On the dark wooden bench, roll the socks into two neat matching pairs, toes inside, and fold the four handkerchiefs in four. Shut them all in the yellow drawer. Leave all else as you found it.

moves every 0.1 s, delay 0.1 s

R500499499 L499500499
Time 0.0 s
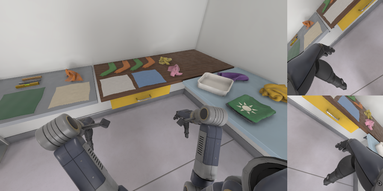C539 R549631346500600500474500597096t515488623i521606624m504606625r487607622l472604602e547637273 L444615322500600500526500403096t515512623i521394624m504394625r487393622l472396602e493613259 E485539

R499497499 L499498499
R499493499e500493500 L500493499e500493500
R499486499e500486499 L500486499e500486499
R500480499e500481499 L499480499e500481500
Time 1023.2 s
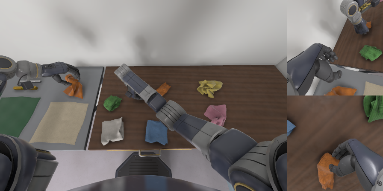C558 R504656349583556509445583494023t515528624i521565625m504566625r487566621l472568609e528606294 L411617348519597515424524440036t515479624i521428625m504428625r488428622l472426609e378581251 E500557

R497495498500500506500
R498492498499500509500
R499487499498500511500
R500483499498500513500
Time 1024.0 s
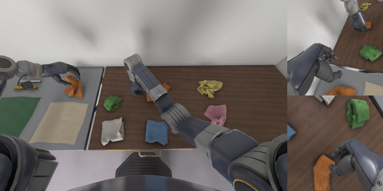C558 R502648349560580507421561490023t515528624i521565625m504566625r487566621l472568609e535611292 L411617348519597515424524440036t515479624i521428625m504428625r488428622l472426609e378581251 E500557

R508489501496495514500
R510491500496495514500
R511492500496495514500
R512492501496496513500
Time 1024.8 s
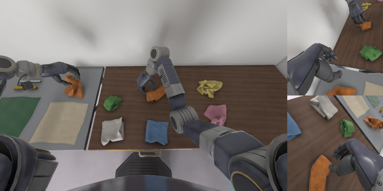C558 R509641350522597504406522473023t515528624i521565625m504566625r487566621l472568609e543613292 L410617348519597515424524440036t515479624i521428625m504428625r488428622l472426609e378581251 E500557

R514497501497497509500
R513497501498497509500
R512498501498497508500
R512498501498498507500
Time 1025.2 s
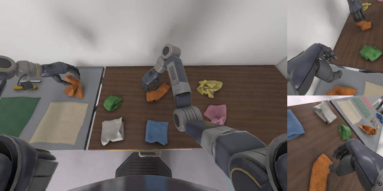C558 R514640351508600501406508467023t515528624i521565625m504566625r487566621l472568609e546612293 L410617348519597515424524440036t515479624i521428625m504428625r488428622l472426609e378581251 E500557

R511498501499498506500
R510499501499498506500
R510500501498498505500
R509499501499499504500
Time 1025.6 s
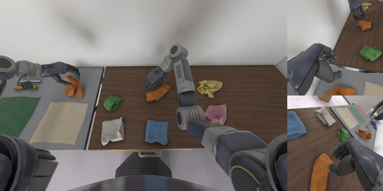C558 R518640352499600499407498464023t515528624i521565625m504566625r487566621l472568609e549611294 L410617348519597515424524440036t515479624i521428625m504428625r488428622l472426609e378581251 E500557

R506499500500499503500
hold
hold
hold
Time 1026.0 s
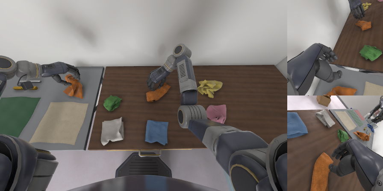C558 R520640352495600498407495463023t515528624i521565625m504566625r487566621l472568609e549611294 L410617348519597515424524440036t515479624i521428625m504428625r488428622l472426609e378581251 E500557

R500502499499500500500t500492500i500509500m500509500r500509500l500509500
R499504498
R499505498500500501500
R499506497500499502500
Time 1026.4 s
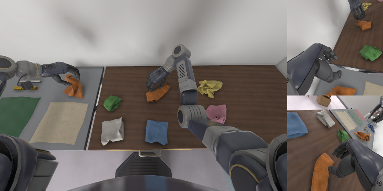C558 R519642352495600497407494463039t515520624i521574625m504574625r487574621l472576609e549611294 L410617348519597515424524440036t515479624i521428625m504428625r488428622l472426609e378581251 E500557

R499507497
R499507497499499501500
R499508497499499502500
R498509498
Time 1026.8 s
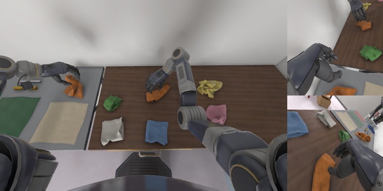C558 R518645351492600496408491462040t515520624i521574625m504575625r487575621l472577609e549612293 L410617348519597515424524440036t515479624i521428625m504428625r488428622l472426609e378581251 E500557

R499510498499499502500
R499510497499499503500
R500510498
R501511499500499501500
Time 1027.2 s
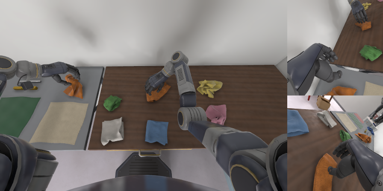C558 R517650350489599495409488461040t515520624i521574625m504575625r487575621l472577609e549613293 L410617348519597515424524440036t515479624i521428625m504428625r488428622l472426609e378581251 E500557

R501511499500499501500
R501510499
R501510498
R501509499
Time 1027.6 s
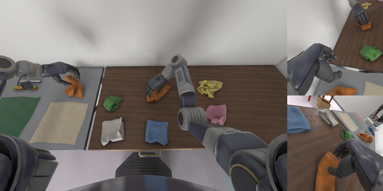C558 R517655350488599494409487460040t515520624i521574625m504575625r487575621l472577609e550613292 L410617348519597515424524440036t515479624i521428625m504428625r488428622l472426609e378581251 E500557

R501508499
R501507499
R501506499
R501505499
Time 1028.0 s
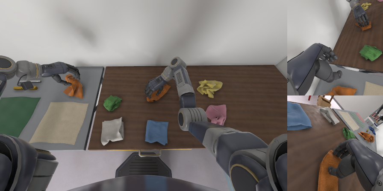C558 R517658350488599494409487460040t515520624i521574625m504575625r487575621l472577609e550613292 L410617348519597515424524440036t515479624i521428625m504428625r488428622l472426609e378581251 E500557

R501504499
R500503499
R500503499
R501502499
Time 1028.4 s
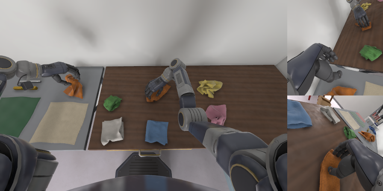C558 R517660350488599494409487460040t515520624i521574625m504575625r487575621l472577609e550613292 L410617348519597515424524440036t515479624i521428625m504428625r488428622l472426609e378581251 E500557

R501501499
hold
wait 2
R501500499
R501502499
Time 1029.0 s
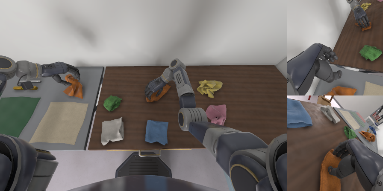C558 R517661350488599494409487460040t515520624i521574625m504575625r487575621l472577609e550613292 L410617348519597515424524440036t515479624i521428625m504428625r488428622l472426609e378581251 E500557

R501503499
R500503498
R500503498
R500503498
